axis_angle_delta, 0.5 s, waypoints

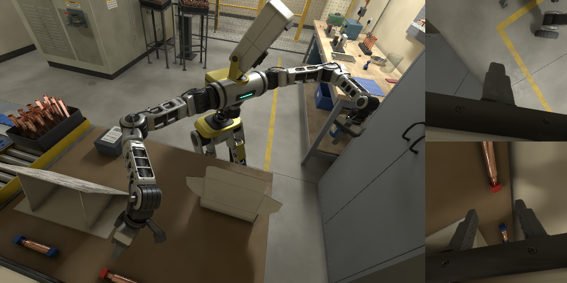R 390 -682 977, 1 -51 -86, 64 -66 40, 55. L 474 282 1011, -2 -19 -98, -99 11 0, 0. Base. Camera 681 -608 1630, -56 44 -70, 55 83 7

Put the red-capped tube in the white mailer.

right position: 4.5 -4.1 -13.7; rotation: 0.64 -0.73 0.22 18.9; gripper: 3.4
left position: 0.0 0.0 0.0; gripper: 0.0
base: 0.0 0.0 0.0
